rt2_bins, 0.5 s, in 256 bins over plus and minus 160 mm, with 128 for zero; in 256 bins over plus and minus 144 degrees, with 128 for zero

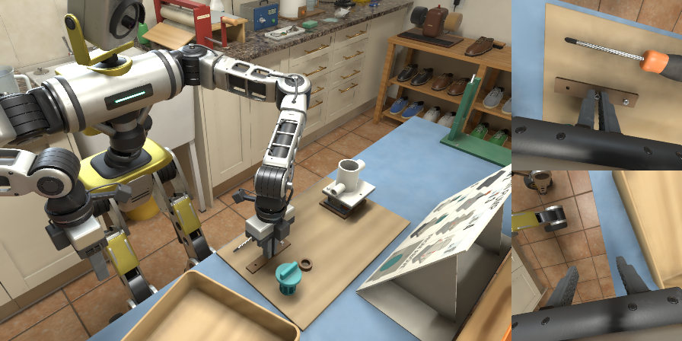R 352 -240 960, 0 0 -100, 100 -1 0, 59. L 481 96 830, 0 0 -100, 0 100 0, 8. Base. Camera 881 -318 1494, -59 55 -60, 69 73 -1

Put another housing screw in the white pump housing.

0 128 128 128 128 128 128 117 134 160 166 128 128 132 255 128 128 128
